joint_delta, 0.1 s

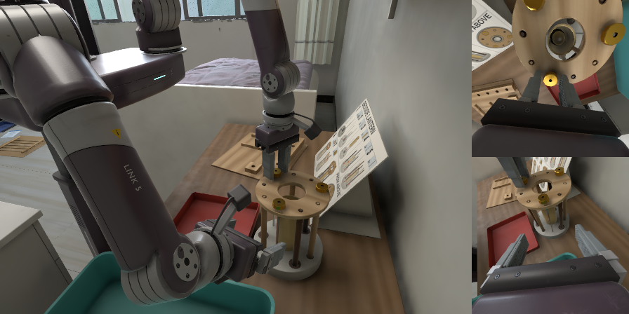R joints 13 59 58 28 -118 -67 -142, 508 -109 225, 5 82 -57, 100 -7 -1, 94. L joints -11 44 34 81 0 21 168, 456 109 227, 0 0 -100, -40 -92 0, 37. Torso joints 916. Base. Camera 666 -402 598, -46 72 -52, 86 51 -4

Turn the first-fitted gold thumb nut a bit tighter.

L499504502498500495500500 B500500500
